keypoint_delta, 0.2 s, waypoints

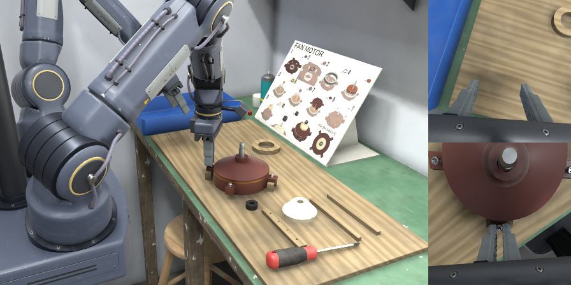R -15 507 1029, 0 100 0, -22 0 -98, 8. L -104 434 1238, 40 88 26, 55 0 -84, 59. Base. Camera 568, 0 41 91, 100 0 0

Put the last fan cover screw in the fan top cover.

R499501498499500494502500509 L500500500 B500500500
